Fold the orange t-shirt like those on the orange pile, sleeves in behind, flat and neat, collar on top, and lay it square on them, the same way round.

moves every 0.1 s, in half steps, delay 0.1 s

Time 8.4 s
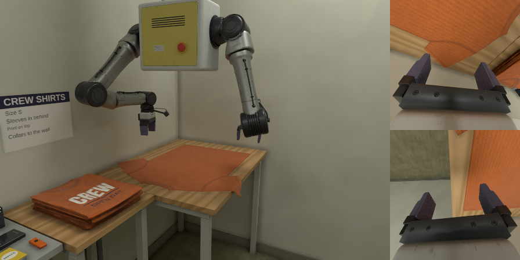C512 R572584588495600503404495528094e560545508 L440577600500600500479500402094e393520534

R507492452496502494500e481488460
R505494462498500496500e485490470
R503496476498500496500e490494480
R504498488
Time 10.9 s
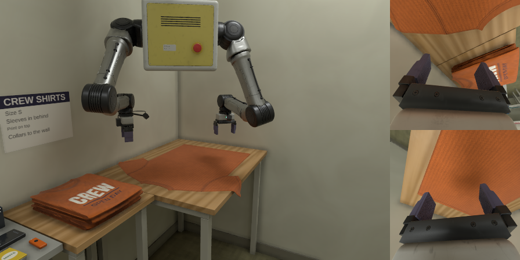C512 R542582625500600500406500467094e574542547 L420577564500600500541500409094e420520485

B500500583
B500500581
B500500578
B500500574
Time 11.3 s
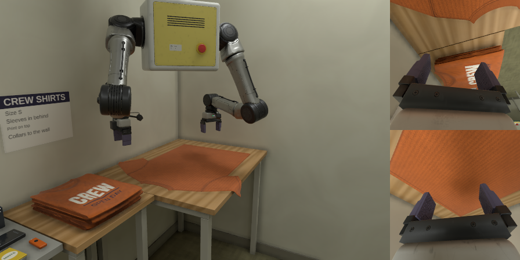C512 R520582637500600500418500443094e572542574 L419577546500600500564500423094e443520468

B500500569
B500500563
B500500556
B500500549
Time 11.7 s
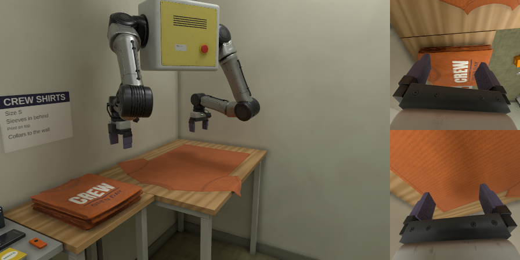C512 R506582642500600500429500430094e568542586 L421577535500600500576500435094e455520463

B500500542
B500500534
B500500526
B500500518
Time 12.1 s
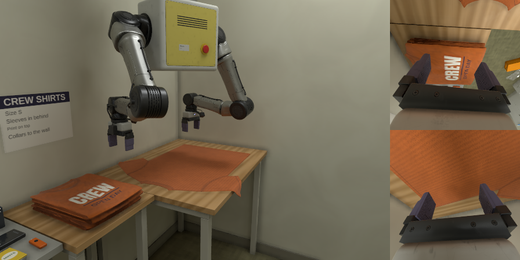C512 R495582643500600500437500422094e563542596 L423577528500600500583500444094e467520460

B500500509
hold
hold
hold
B502494500
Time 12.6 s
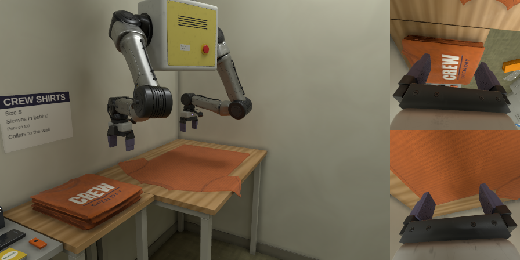C512 R493582644500600500439500421094e561542599 L424577526500600500584500446094e470520459

B507482501
B513467500
B516456500
B518451500
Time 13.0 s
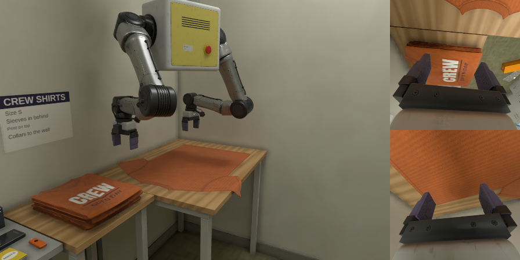C512 R497582652500600500439500421094e564542605 L428577535500600500584500446094e473520466

B517456500
B512468500
B505484500
hold
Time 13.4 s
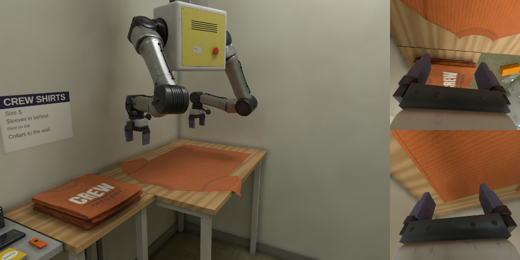C512 R506582669500600500439500421094e573542622 L437577552500600500584500446094e482520483

hold
hold
hold
hold
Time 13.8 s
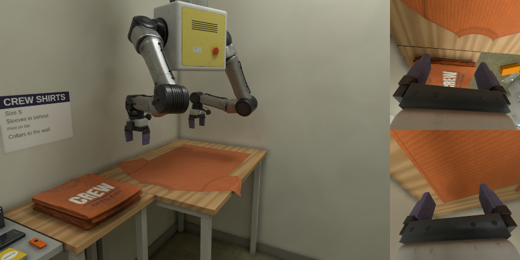C512 R505582668500600500439500421094e573542623 L436577550500600500584500446094e482520483

hold
R498500502500498500461 L500500504500504500466
R498500506500494500500 L500502510500510500500
R498502512500490500500 L500502518500518500500
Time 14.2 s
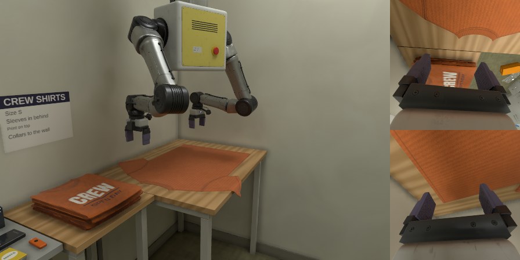C512 R505582668500600500440500420094e573542623 L437577551500600500583500444094e482520483

R498502516500488500500 L500502522500524500500
R496504518500486500500 L501504528500530500500
R494504520500484500500 L501504530500534500500
R494504522500482500500 L499504532500536500500
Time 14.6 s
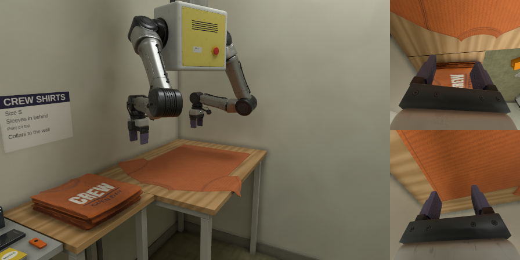C512 R504583671500600500448500415059e574542627 L437578556500600500571500430068e477523484

R494504522500482500500 L501504534500536500500e450524509
R494506520500482500500 L501506532500536500500
R494506522500482500500 L499506532500536500500
R494506522500482500500 L499506532500536498500
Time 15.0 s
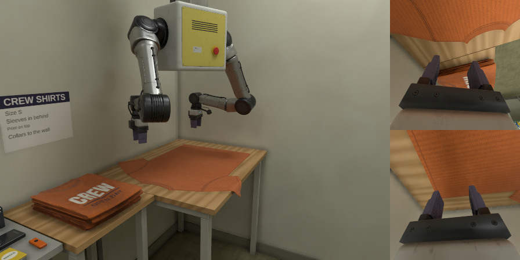C512 R503584676500600500459500409055e574541634 L436579563499600500551500414060e467528486

R494506522500482500500 L499506532500538498500
R494506520500480500500 L499508530500538500500
R494506518500480500500 L499508528500536500500
R494506520500482500500 L499508530502536500500
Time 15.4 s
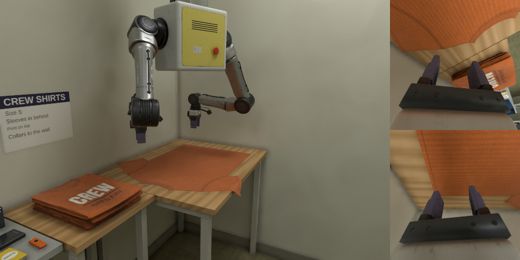C512 R502585680500600500472500404055e573540640 L436580569500600500525500403060e458533490

R494508520500482500500 L497508530502536500500
R492508520500482500500 L497508530500536500500e452516521
R494506520500482500500 L497508528500536498500
R494508520500482500500 L495510528500536500500
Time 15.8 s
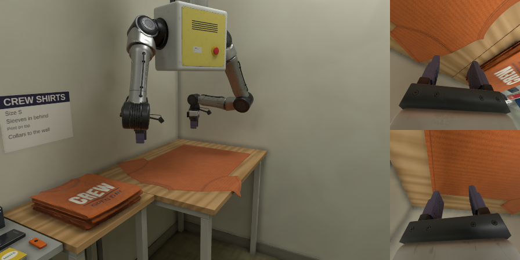C512 R501587684500600500485500401055e573539645 L436582575500600500499500400060e449536494

R492508518500482500500 L497510528500536500500
R494508518500482500500 L497510528500536500500
R494508520500482500500 L495510526500536500500
R494510518500482500500 L495510526500536500500
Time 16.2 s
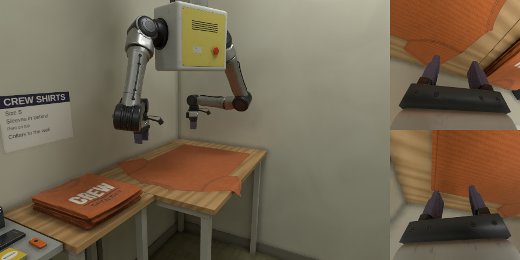C512 R499588688500600500499500400055e572538650 L435584581500600500473500404060e440539499

R492510516500480500500 L497510526500536498500
R492508518500480500500 L495510526500536498500
R492508518500482500500 L495512526500538500500
R494510518500482500500 L493512526500536500500
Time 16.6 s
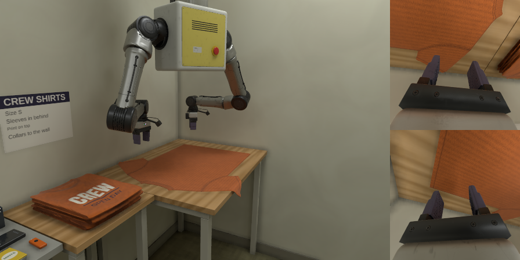C512 R498590692500600500513500401055e570537655 L433586587500600500449500414060e433540504

R494512516500482502500 L495512524500536500500
R494512516500482500500 L495512524500536500500
R492510516500482500500 L493512524500536500500
R492510518500482500500 L491512524500536500500
